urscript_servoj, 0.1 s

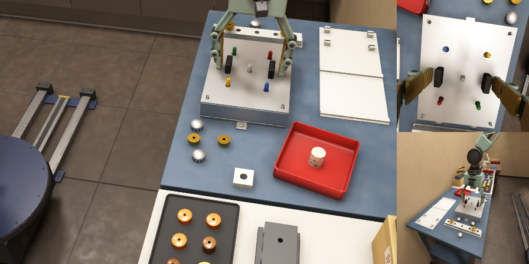R joints -4 55 88 0 36 -85, 902 65 71, 0 0 -100, -100 0 0, 135. Torso joints 227. Camera 916 -806 782, -10 66 -74, 99 17 1
servoj([-0.0744, 0.9683, 1.5426, -0.0015, 0.6301, -1.4918])
rq_move(59)
set_torso([0.227])

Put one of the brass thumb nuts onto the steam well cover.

servoj([-0.0744, 0.9607, 1.5438, -0.0014, 0.6363, -1.4918])
